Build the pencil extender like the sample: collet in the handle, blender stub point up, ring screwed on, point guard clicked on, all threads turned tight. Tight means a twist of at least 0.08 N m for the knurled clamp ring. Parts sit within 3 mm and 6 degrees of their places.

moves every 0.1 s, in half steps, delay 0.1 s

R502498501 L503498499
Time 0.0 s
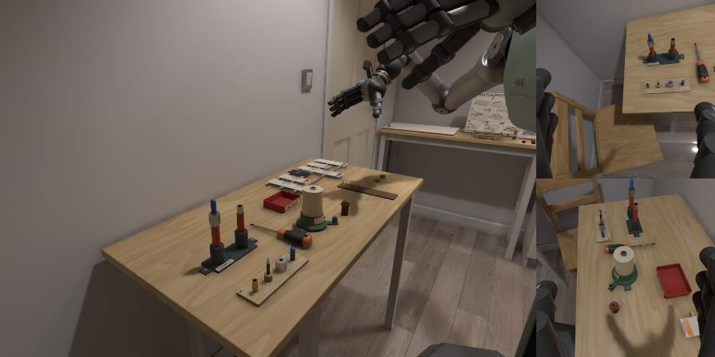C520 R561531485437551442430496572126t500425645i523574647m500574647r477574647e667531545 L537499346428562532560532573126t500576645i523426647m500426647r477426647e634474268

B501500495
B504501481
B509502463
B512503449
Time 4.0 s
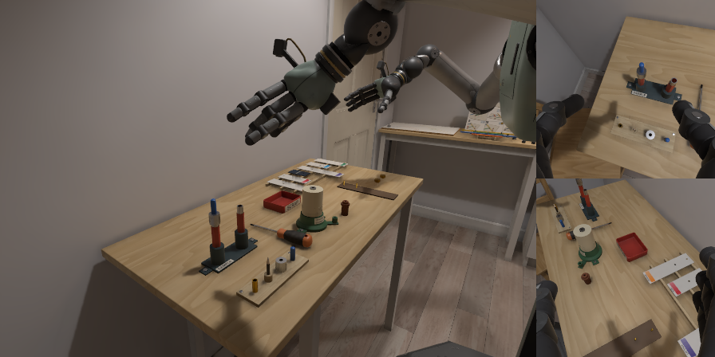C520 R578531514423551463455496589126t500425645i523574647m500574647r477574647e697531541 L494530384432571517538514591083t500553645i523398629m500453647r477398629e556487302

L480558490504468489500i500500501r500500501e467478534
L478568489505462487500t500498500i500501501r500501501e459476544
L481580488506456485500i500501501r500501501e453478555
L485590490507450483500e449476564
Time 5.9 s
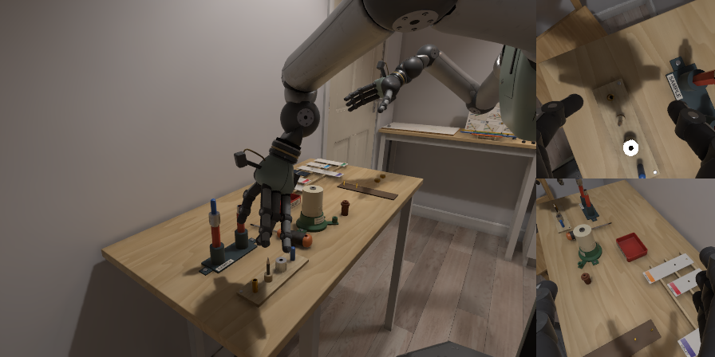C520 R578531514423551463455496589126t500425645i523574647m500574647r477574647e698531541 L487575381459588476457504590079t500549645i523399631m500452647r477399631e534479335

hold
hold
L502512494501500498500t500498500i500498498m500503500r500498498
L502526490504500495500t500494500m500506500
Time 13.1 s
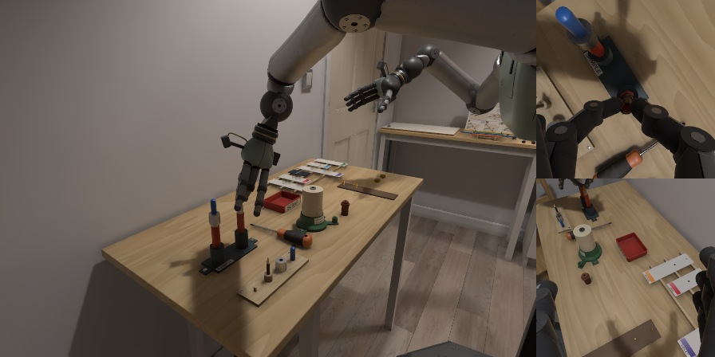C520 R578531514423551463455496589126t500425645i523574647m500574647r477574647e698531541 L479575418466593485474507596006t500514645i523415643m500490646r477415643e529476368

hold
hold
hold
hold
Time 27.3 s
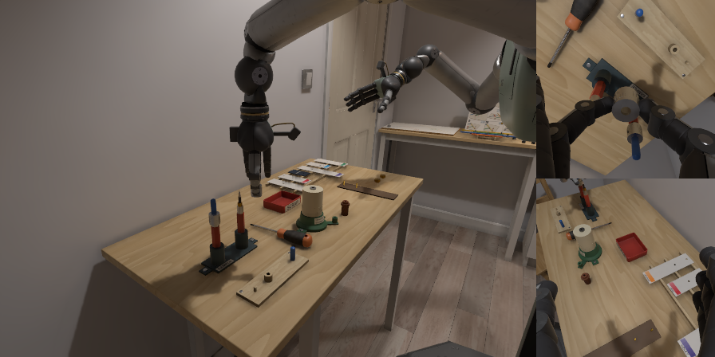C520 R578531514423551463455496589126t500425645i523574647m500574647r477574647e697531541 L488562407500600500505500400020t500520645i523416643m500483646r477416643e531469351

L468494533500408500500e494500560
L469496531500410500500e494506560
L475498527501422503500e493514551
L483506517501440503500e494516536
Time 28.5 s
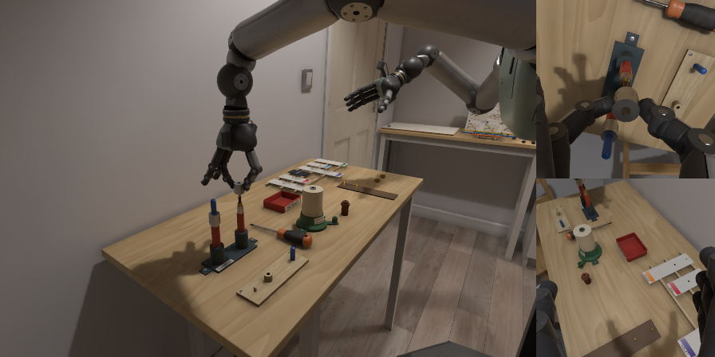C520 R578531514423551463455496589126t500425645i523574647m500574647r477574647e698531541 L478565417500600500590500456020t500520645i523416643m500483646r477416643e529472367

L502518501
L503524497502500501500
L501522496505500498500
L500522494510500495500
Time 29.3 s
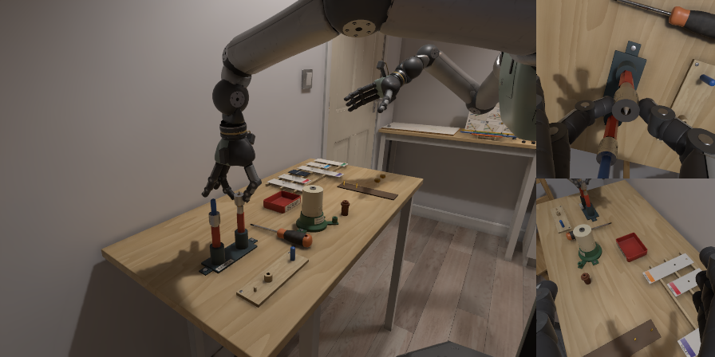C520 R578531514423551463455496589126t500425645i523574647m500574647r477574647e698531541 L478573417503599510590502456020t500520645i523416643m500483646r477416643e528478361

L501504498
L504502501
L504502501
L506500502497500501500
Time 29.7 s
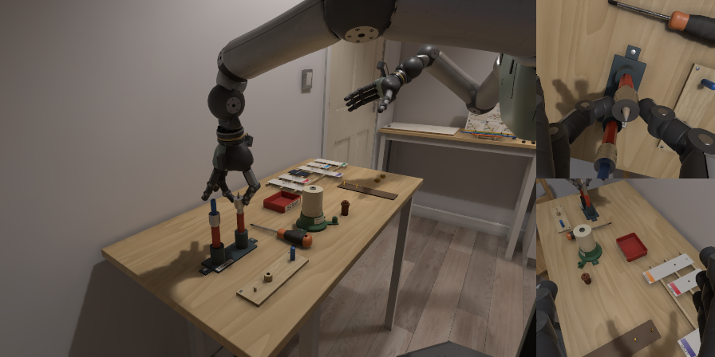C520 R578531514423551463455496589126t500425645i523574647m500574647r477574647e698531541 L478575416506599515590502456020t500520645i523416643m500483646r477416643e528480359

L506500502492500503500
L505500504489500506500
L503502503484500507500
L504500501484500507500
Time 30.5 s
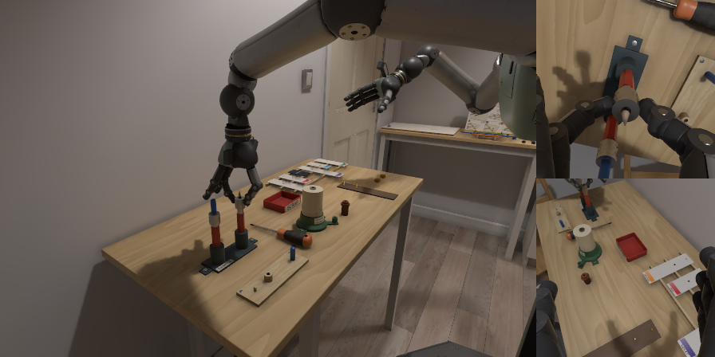C520 R578531514423551463455496589126t500425645i523574647m500574647r477574647e698531541 L478575418499600501590502456020t500520645i523416643m500483646r477416643e528478366

hold
hold
L503504499
L503508499500508500500
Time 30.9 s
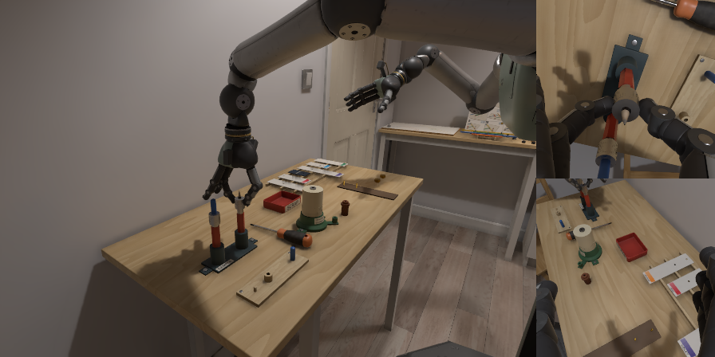C520 R578531514423551463455496589126t500425645i523574647m500574647r477574647e698531541 L478576418499600501590502456020t500520645i523416643m500483646r477416643e528478366

L503506499500550500500e501490513
L501502498500594500500
L501500498499612502500
L503500499499616502500e504478517
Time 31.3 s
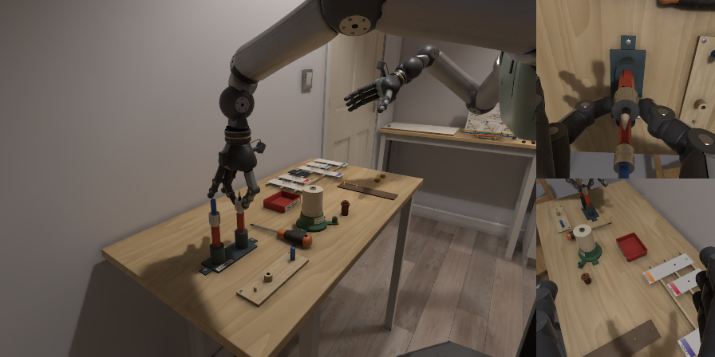C520 R578531514423551463455496589126t500425645i523574647m500574647r477574647e698531541 L478577418499600502560502420019t500520644i523416643m500483646r477416643e529475368

L503500499498618499500
L503500499498612499500e502496518
L501500498500612500500e499506508
L501500498500614500500e498508510
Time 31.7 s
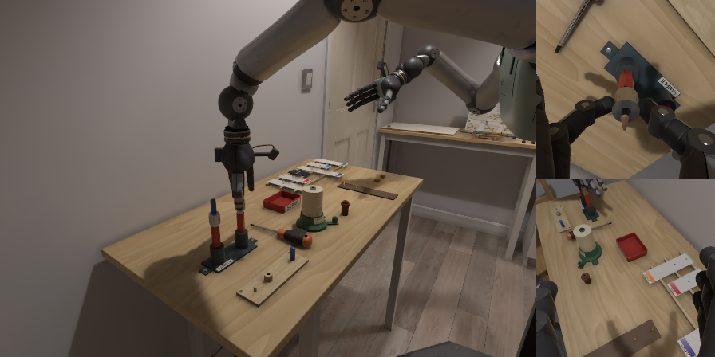C520 R578531514423551463455496589126t500425645i523574647m500574647r477574647e697531541 L478577418500600501489501401019t500520644i523416643m500483646r477416643e529472370

L503500499498614499500e499510514
L503500499497614501500e499510514
L503500499500614500500e499506513
L503500499500614500500e498510510
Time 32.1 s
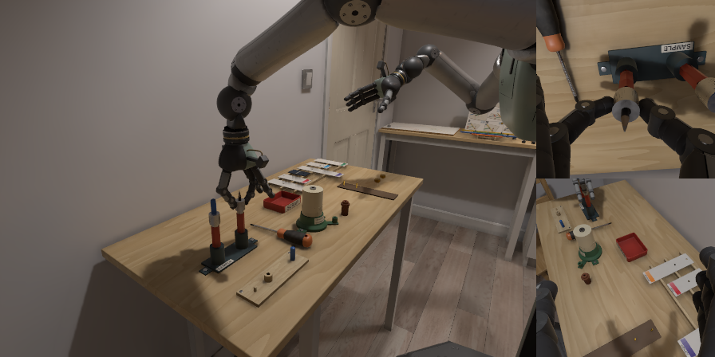C520 R578531514423551463455496589126t500425645i523574647m500574647r477574647e698531541 L478577418502600500418501443019t500520644i523416643m500483646r477416643e529473371

L503500499500614500500e499508508
L503500499500612500500e499508508
L503500499499614502500e498508510
L503500499499614502500e498510506
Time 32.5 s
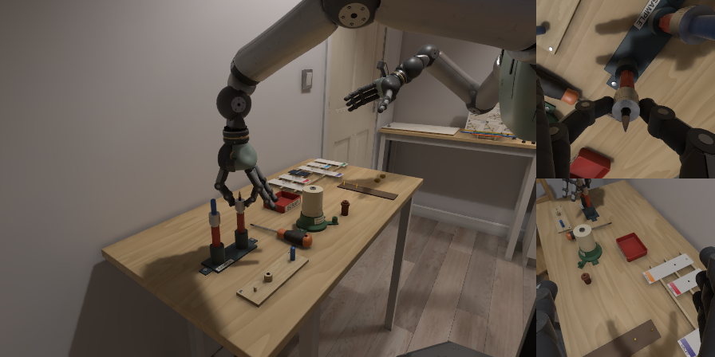C520 R578531514423551463455496589126t500425645i523574647m500574647r477574647e698531541 L478577418502600500403502524019t500520644i523416643m500483646r477416643e529474372

L503500499498612499500e499510508
L503500499498614499500e499510508
L503500499500598500500t500493498i500497498m500512496r500497498
L503500499500558500500t500499500i500499500m500502500r500499500e499506502
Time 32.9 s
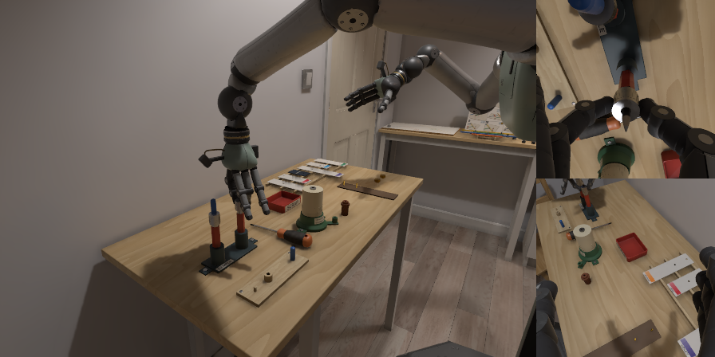C520 R578531514423551463455496589126t500425645i523574647m500574647r477574647e698531541 L478577418501600498455502589019t500520644i523416643m500483646r477416643e529475372

L503500499500522500500t500501500m500499500
L503500499500500500500
L501500498500474500500t500501500
L501500498502430501500t500501500i500501501m500500499r500501501
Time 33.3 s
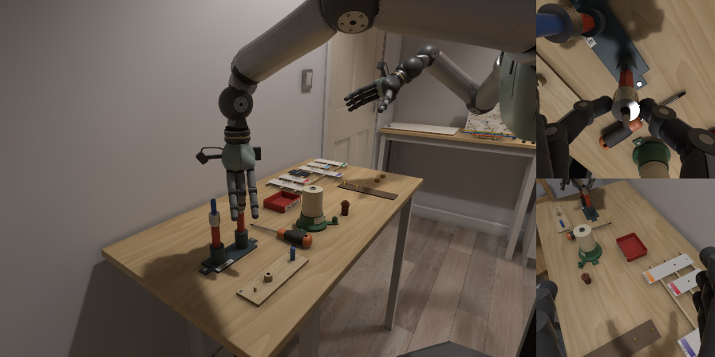C520 R578531514423551463455496589126t500425645i523574647m500574647r477574647e698531541 L478577418501600498478502598023t500521645i523416643m500481647r477416643e529476371

L501498496502396501500t500505500i500497498m500495500r500497498
L502498494502382501500t500507500i500490493m500494500r500490493
L501498496502380501500t500505500i500489492m500495500r500489492
L503498499500382500500t500502500i500490493m500498500r500490493
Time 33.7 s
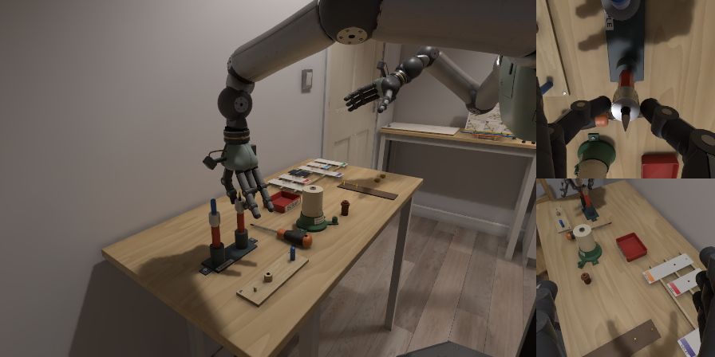C520 R578531514423551463455496589126t500425645i523574647m500574647r477574647e698531541 L478577418501600499415501553032t500525645i523413641m500476647r477413641e528482369

L503498499500384500500i500487490r500487490
L503498499500388500500e498512499
L501498496502386501500i500492493r500492493e500502500
L501498498502388501500i500496496r500496496e500498500
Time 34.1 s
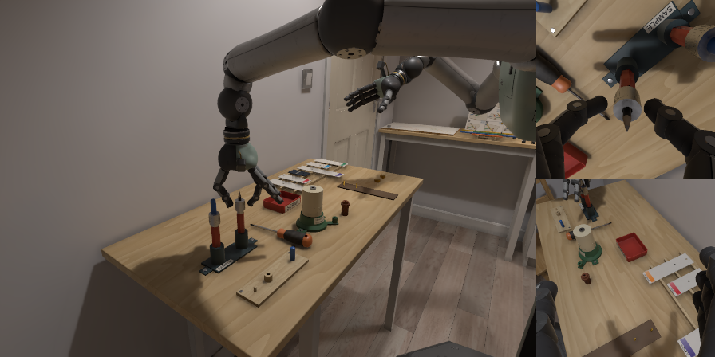C520 R578531514423551463455496589126t500425645i523574647m500574647r477574647e698531541 L478577418501600500405501469034t500527645i523401633m500475646r477401633e528484367

L503500497500388500500i500497497r500497497e499500502
L503498499500386500500
L500496500500390500500i500493494r500493494e500500506
L503500497500390500500i500496496r500496496e501496509
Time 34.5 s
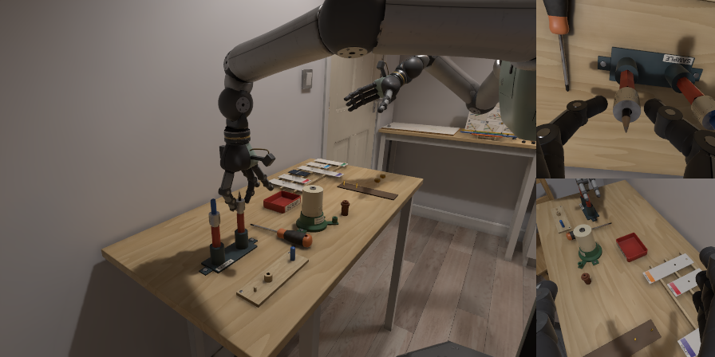C520 R578531514423551463455496589126t500425645i523574647m500574647r477574647e698531541 L478577418500600501451501413034t500527645i523402633m500475646r477402633e528485367

L503498499500388500500i500496496r500496496e500498506
L501498498502384501500i500498498r500498498e501498509
L501498498502382501500t500499500m500501500
L501498498500384500500t500495500i500497497m500505500r500497497e500500506
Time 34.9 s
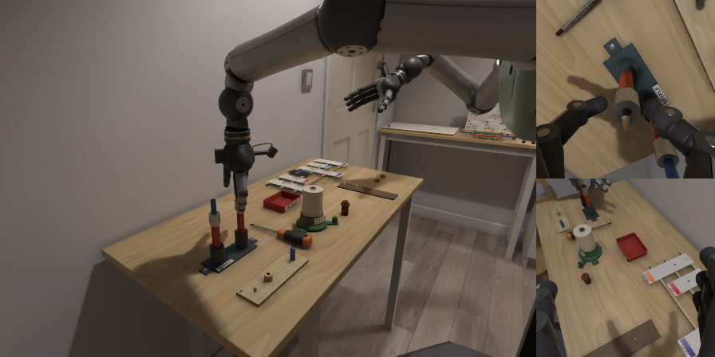C520 R578531514423551463455496589126t500425645i523574647m500574647r477574647e698531541 L478577418500600500533500406034t500527645i523400632m500475646r477400632e528484367

L501498496500384500500e500500511
L503496499500420500500t500495500m500505500
L503500497500462500500t500495500m500505500
L503500497500494500500t500495500m500505500
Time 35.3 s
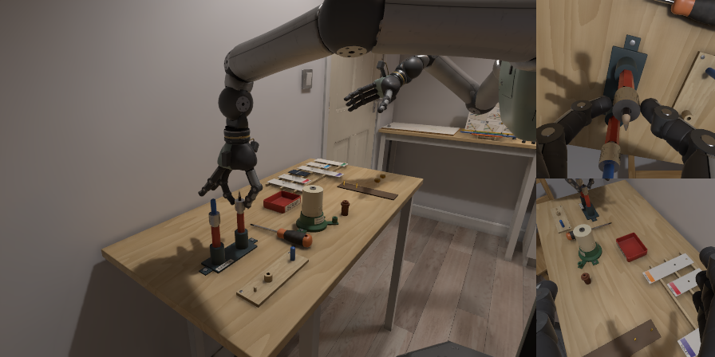C520 R578531514423551463455496589126t500425645i523574647m500574647r477574647e698531541 L478577418500600500589500455025t500522645i523401632m500480646r477401632e528484367

L503500499502514501500t500498500m500500501
L503500499500554500500t500496499i500497497m500507498r500497498e501488509
L501500498500594500500t500492497i500501500m500515494r500501500
L500498500500614500500t500488495i500504503m500521491r500504503
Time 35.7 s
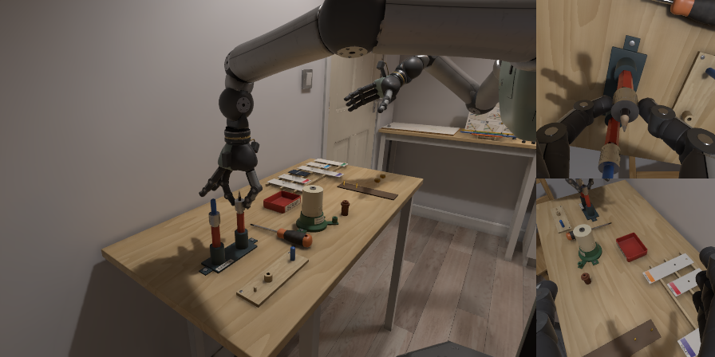C520 R578531514423551463455496589126t500425645i523574647m500574647r477574647e698531541 L478577418500600500583500444022t500520645i523401632m500481647r477401632e528483367

L503498499500616500500i500505504m500519492r500506505e503478510
L503498499499618502500t500487495i500504503m500519492r500506505
L503498499499620502500i500503502r500507505
L503498499498618499500r500506505
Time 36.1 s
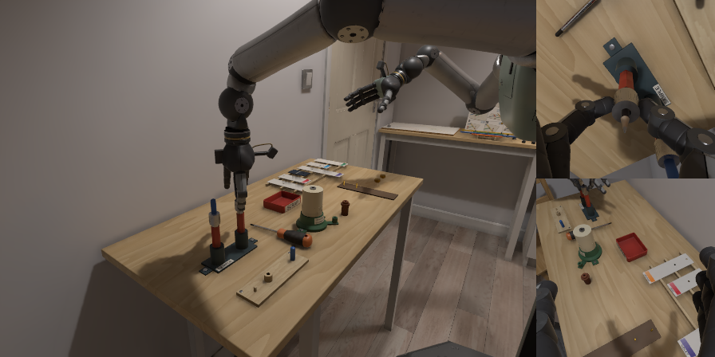C520 R578531514423551463455496589126t500425645i523574647m500574647r477574647e698531541 L478577418500600500510500401019t500519645i523409638m500483646r477405635e528478368

L503498499498620499500r500506504e505476521
L503498499500616500500i500499499r500506504
L503498499500612500500e502494507
L503498499500612500500e499506508
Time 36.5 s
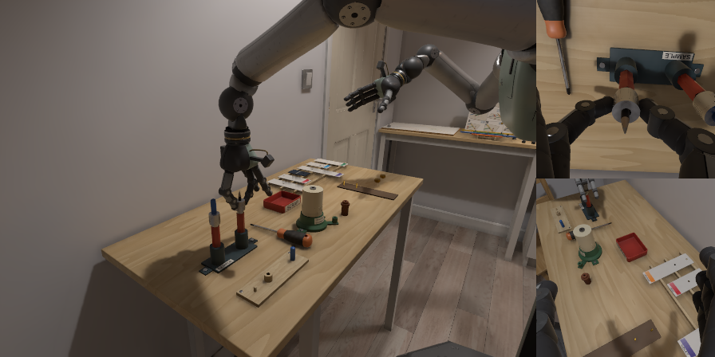C520 R578531514423551463455496589126t500425645i523574647m500574647r477574647e698531541 L478577418500600500423500437019t500519645i523414642m500483646r477413641e529473371

L501498498499614502500e499508504
L501498498499612502500
L503498497498612499500e500504506
L503498499498614499500e499508508
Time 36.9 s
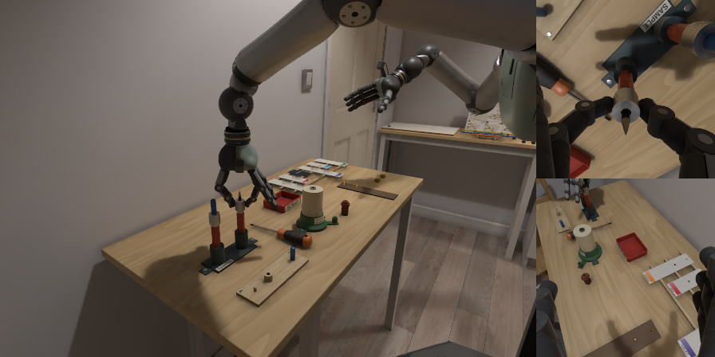C520 R578531514423551463455496589126t500425645i523574647m500574647r477574647e698531541 L478577417500600500401500516019t500519645i523415643m500483646r477415642e529473371

L501498498500612500500e500504506
L503498499499612502500e500502506
L503498499499612502500e499504502
L503498499500590500500t500493498i500498499m500511496
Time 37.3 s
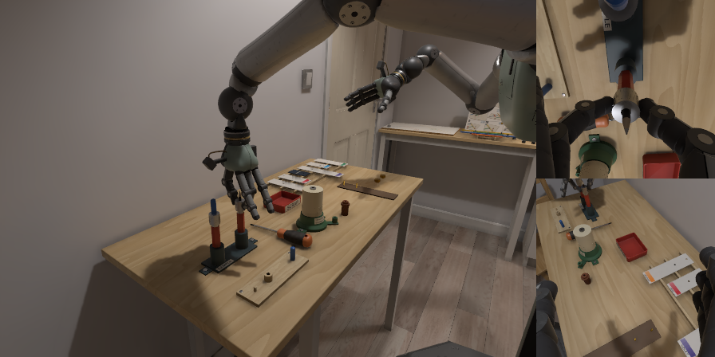C520 R578531514423551463455496589126t500425645i523574647m500574647r477574647e698531541 L478577418500600500439500579019t500519645i523415643m500483646r477415642e529473371

L501498496500548500500t500499500i500499500m500501500
Lt500501500m500499500
L503498499
Lt500501500i500501500m500500499
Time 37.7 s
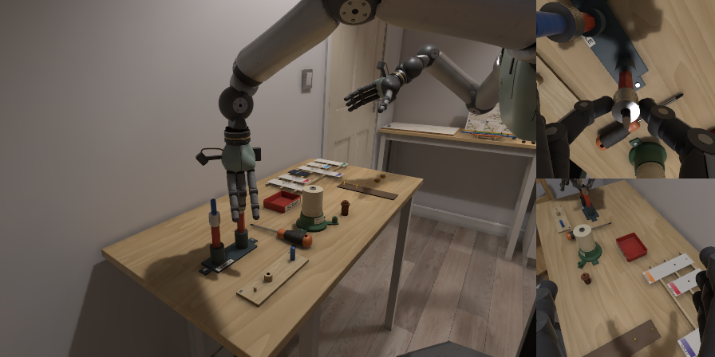C520 R578531514423551463455496589126t500425645i523574647m500574647r477574647e698531541 L478577417500600500476500597022t500520645i523415643m500481647r477415642e529473371

Lt500501500i500501501m500500499
Lt500505500i500498499m500495500r500497498
Lt500506500i500489493m500494500r500491494
Lt500505500i500487491r500487491
Lt500502500i500491493m500498500r500487490
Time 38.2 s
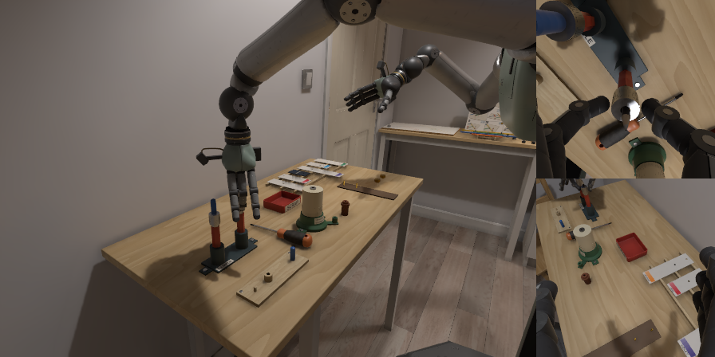C520 R578531514423551463455496589126t500425645i523574647m500574647r477574647e698531541 L478577418500600500476500597031t500525645i523410640m500476646r477410639e529473371

Li500495496r500492494
Li500494495r500496496
Li500493494r500496496
hold
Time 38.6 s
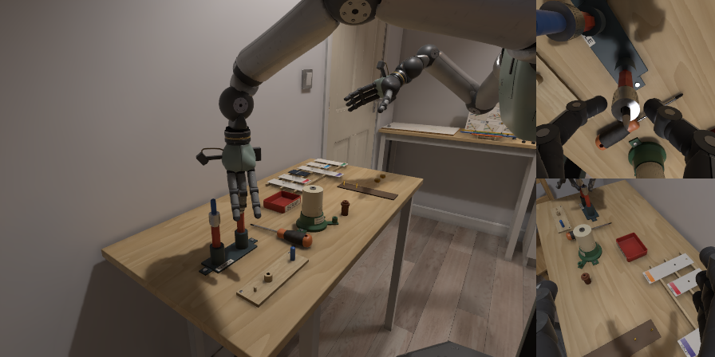C520 R578531514423551463455496589126t500425645i523574647m500574647r477574647e698531541 L478577418500600500476500597034t500526645i523402633m500475646r477402633e529473371

Lr500493494
L501498498500478500500e497518503
L501498498500432500500r500496496
L503500497500398500500r500498498
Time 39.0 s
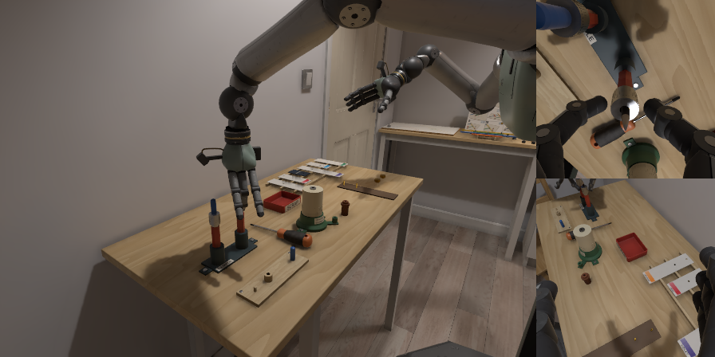C520 R578531514423551463455496589126t500425645i523574647m500574647r477574647e698531541 L478577418500600500463500593034t500526645i523398629m500475646r477398630e529474370

L503500497502386501500
L503498497502384501500
L503498497503384499500
L503498499503382499500e499518504
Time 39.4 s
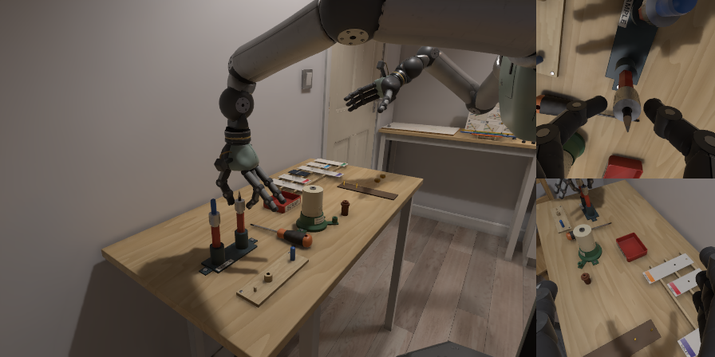C520 R578531514423551463455496589126t500425645i523574647m500574647r477574647e698531541 L478577418500600500406500534034t500526645i523398629m500475646r477397629e528480368

L500498500500382500500
L502498501500384500500
L503498499502386501500e499508502
L501498496502388501500
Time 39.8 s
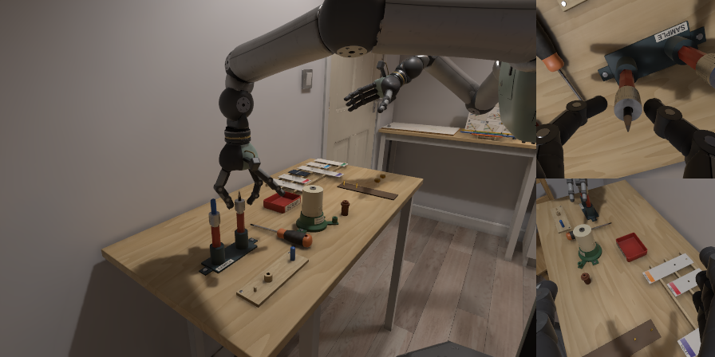C520 R578531514423551463455496589126t500425645i523574647m500574647r477574647e697531541 L478577418500600500415500448034t500526645i523398629m500475646r477397629e528484367

L501496498500388500500e499502508
L503500497501386498500e500500511
L501498498502388501500e501494509
L501500498502386501500
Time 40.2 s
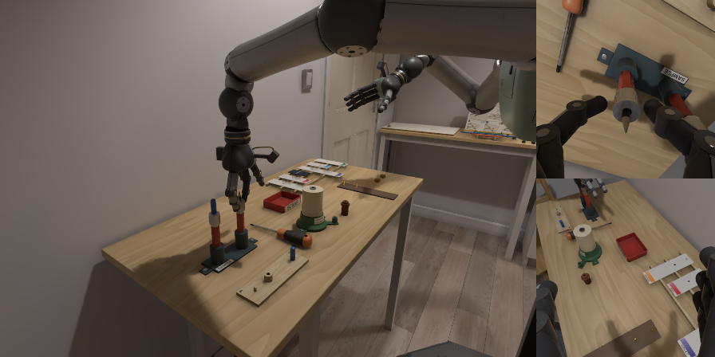C520 R578531514423551463455496589126t500425645i523574647m500574647r477574647e698531541 L478577418500600500482500402034t500526645i523398629m500475646r477397629e528484367

L501498498502388501500e500502506
L503500497500386500500t500498500m500501500
L503496499502386501500t500495500m500504500e502496507
L503500497502388501500t500495500
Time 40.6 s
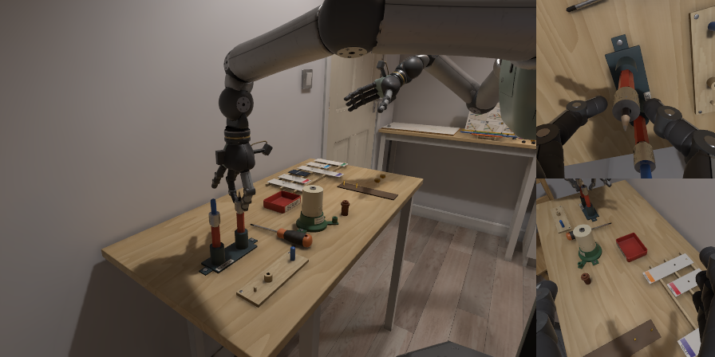C520 R578531514423551463455496589126t500425645i523574647m500574647r477574647e698531541 L478577418500600500562500422033t500526645i523398629m500476646r477397629e528484367

L501496498500422500500t500495500m500504500
L501498498500464500500t500495500m500504500
L503502497500492500500t500495500m500504500
L503500499500512500500t500499500m500504500
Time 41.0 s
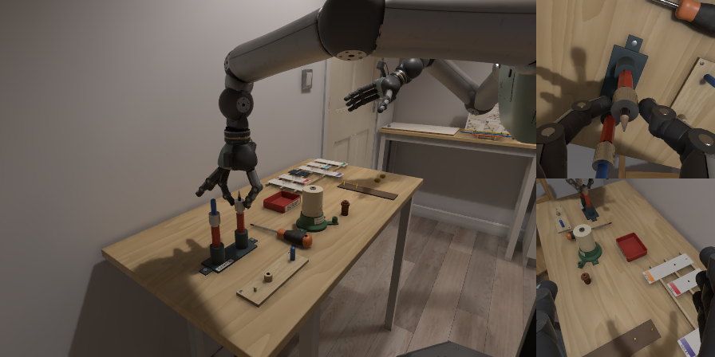C520 R578531514423551463455496589126t500425645i523574647m500574647r477574647e697532541 L478577418500600499591500459023t500520645i523398629m500480646r477397629e528485367

L503500499500554500500t500496498i500501501m500506498r500501501
L503500499500594500500t500492497i500506505m500513495r500506505
L501498498500614500500t500487495m500519492
L501498498500620500500i500506505m500517493r500506505e501476513
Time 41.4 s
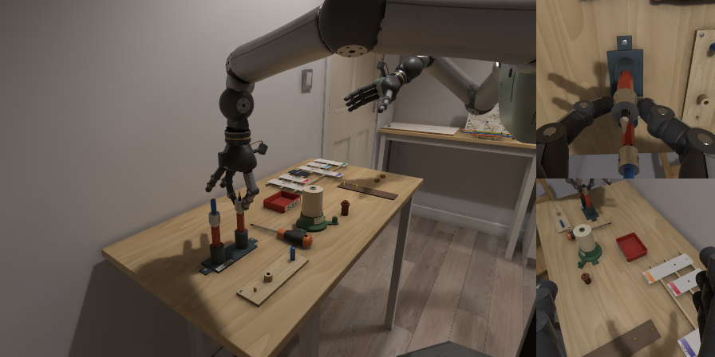C520 R578531514423551463455496589126t500425645i523574647m500574647r477574647e697532541 L478577418500600500562500421020t500519645i523400632m500482646r477400631e528484367

L501498498500618500500t500487495i500506505m500517493r500506505
L503498499500616500500i500506505r500506505
L503498499500620500500i500507505r500507505
L503498499497618501500i500506504r500507505e504476517
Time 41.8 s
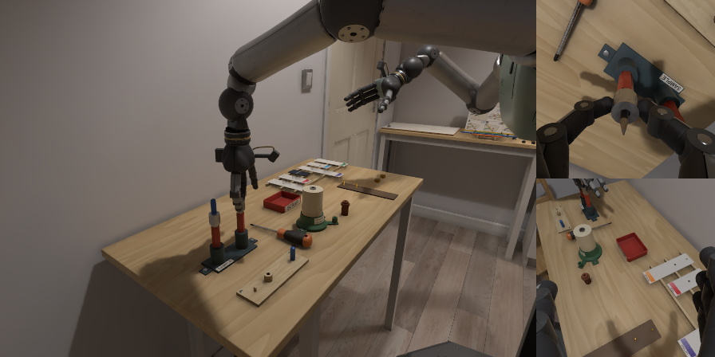C520 R578531514423551463455496589126t500425645i523574647m500574647r477574647e698531541 L478578418500600500466501406019t500519644i523408638m500482646r477407637e528478369

L503498499499614502500
L503498499500614500500i500504502r500504503
L503498499498610499500e502494511
L501498498498610499500i500504502r500501500e500506506
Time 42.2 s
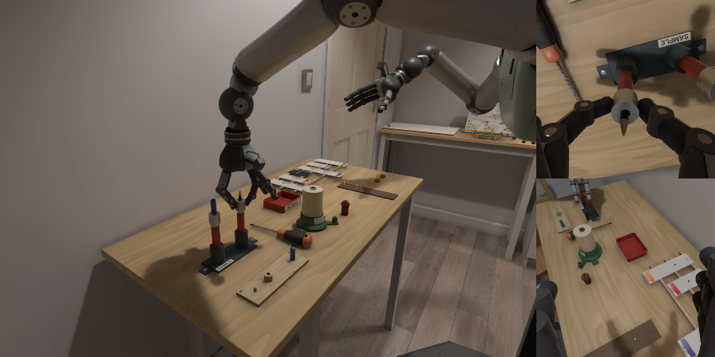C520 R578531514423551463455496589126t500425645i523574647m500574647r477574647e698531541 L478578418500600500407500464019t500519644i523414641m500482646r477413641e529473371

L501498498500614500500i500505502r500499499
L503498499500614500500e500502504
L503498499499614502500i500505502e499508504
L503498499499614502500i500504502e499506504
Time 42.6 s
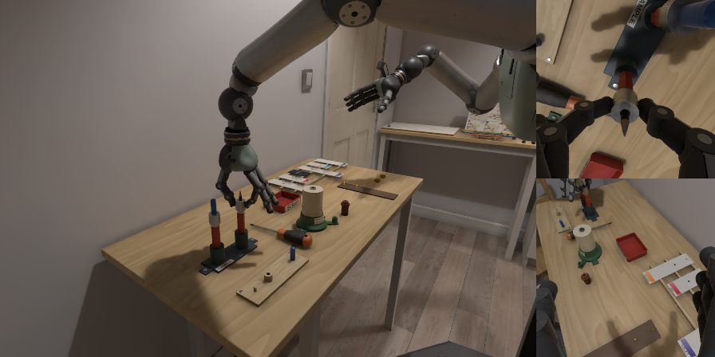C520 R578531514423551463455496589126t500425645i523574647m500574647r477574647e697531541 L478578418500600500411500546019t500519644i523419643m500482646r477416643e529474370

L503498497498614499500
L501498496498614499500e501500509
L501498498500592500500t500493498m500510497r500497498e499510504
L501498498500554500500t500499500i500499499m500501500r500499500
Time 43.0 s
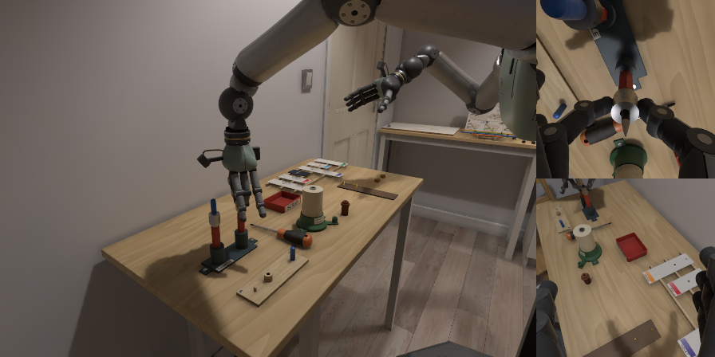C520 R578531514423551463455496589126t500425645i523574647m500574647r477574647e698531541 L478578418500600500465500593019t500519644i523422645m500482646r477416643e529473371

Lt500501500m500499500
L503498497500500500500e498510499
L503498497500470500500t500501499m500500499
L503498497502424501500t500501500m500500499r500501501
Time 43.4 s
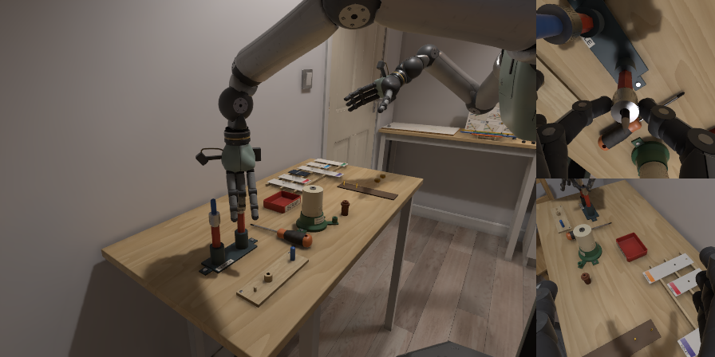C520 R578531514423551463455496589126t500425645i523574647m500574647r477574647e698531541 L478577418500600500471500596023t500520645i523421644m500480646r477415643e529475370

L503500499502394501500t500505500i500495498m500496500r500497498
L503498499500382500500t500506500m500495500
L501498496500382500500m500497501
L501498498502384501500t500502500i500490494r500490493
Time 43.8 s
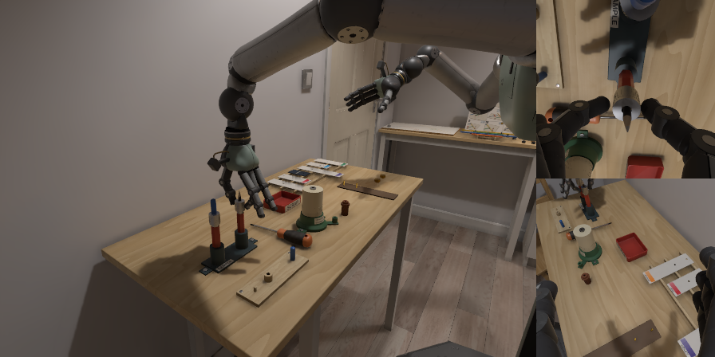C520 R578531514423551463455496589126t500425645i523574647m500574647r477574647e698531541 L478577418500600500409500542031t500525645i523417642m500476646r477416643e528481368

L503498499502384501500i500487492r500486490
L503500499501384498500i500487491m500499500e498520506
L503500497501388498500i500489492e500508511
L503498499500386500500i500492494r500495496e500498506
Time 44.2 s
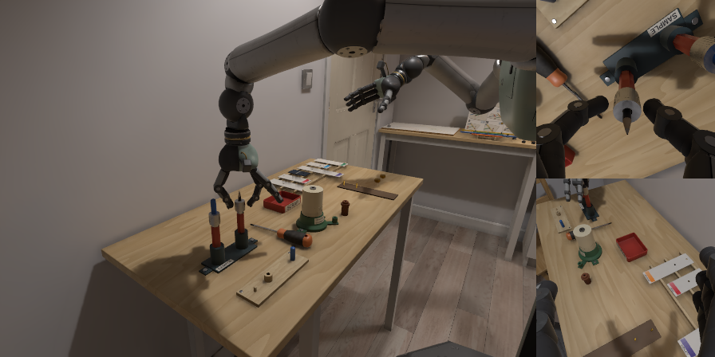C520 R578531514423551463455496589126t500425645i523574647m500574647r477574647e698531541 L478577418501600500405501468032t500526645i523404635m500476646r477406637e528484367

L503496499500388500500r500496497
L500496500502388501500r500496497e500504506
L501500496502388501500e500498504
L501498498502386501500r500496496e500498504
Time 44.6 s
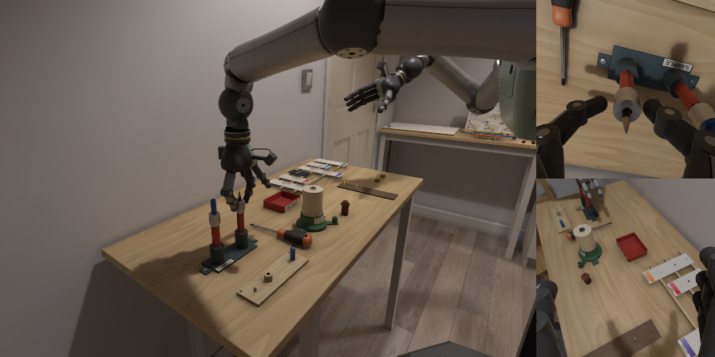C520 R578531514423551463455496589126t500425645i523574647m500574647r477574647e698531541 L478577418500600500461500408033t500526645i523398630m500475646r477403634e528484367

L501498498500386500500r500496496e500502511
L503498499500388500500e500502511
L503498499502388501500t500499500m500501500r500495496e500496504
L501498498502388501500t500496500m500504500
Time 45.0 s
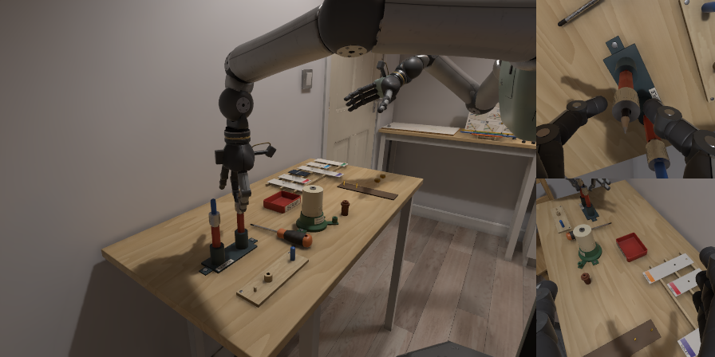C520 R578531514423551463455496589126t500425645i523574647m500574647r477574647e698531541 L478577418500600500553500415033t500526645i523398630m500475646r477402633e528483367

L501498496502388501500e500500504
L503500497500428500500t500496500m500505500
L501498498500474500500t500496500m500505500
L503500499t500496500
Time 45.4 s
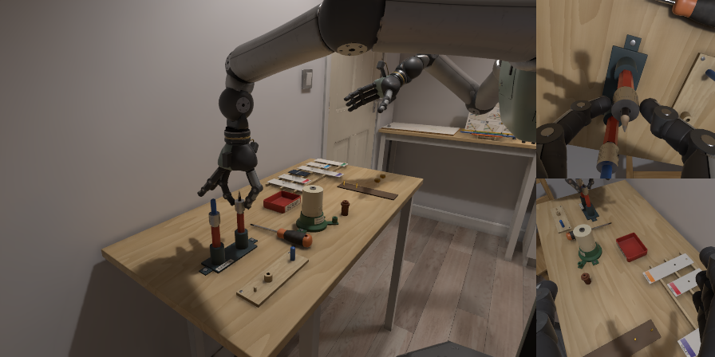C520 R578531514423551463455496589126t500425645i523574647m500574647r477574647e697531541 L478577418500600500589500455024t500522645i523398630m500480646r477399630e528483368

Lt500498500m500501500
Lt500497499m500506498r500500499
Lt500492497i500503503m500514495r500503502
Lt500488495i500507506m500520492r500506505
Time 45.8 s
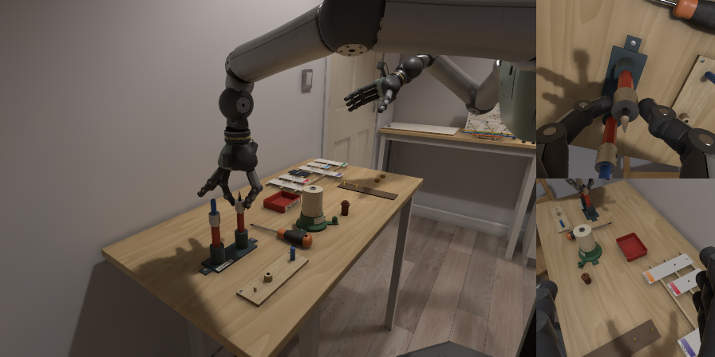C520 R578531514423551463455496589126t500425645i523574647m500574647r477574647e697531541 L478577418500600500589500455021t500520645i523398630m500482646r477401632e528483367

Li500508506m500518493r500506505
L503500499500522500500t500482492i500507506m500527487r500504503
L503498499500568500500t500478490i500506504m500534482r500503502e502482507
L503498499500604500500t500483493i500507504m500527487r500503502
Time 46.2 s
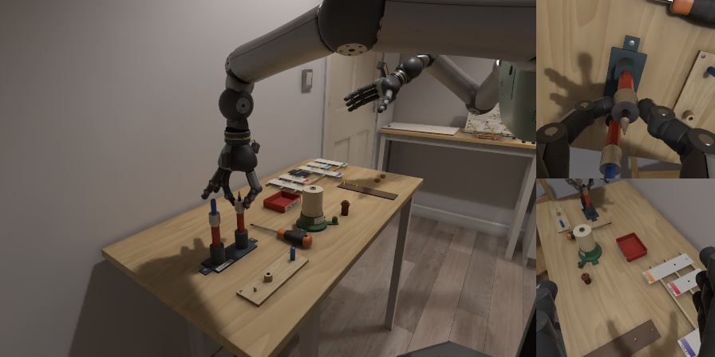C520 R578531514423551463455496589126t500425645i523574647m500574647r477574647e697531541 L478578418500600500583500444019t500519644i523406636m500483646r477408638e528483368

L501498498500616500500i500507504r500504502
L501498498500618500500t500480491i500507504m500530484r500504503
L501498498499620502500t500477489i500507504m500534481r500504503e503474519
L501498498497620501500t500474488i500507504m500537478r500504503
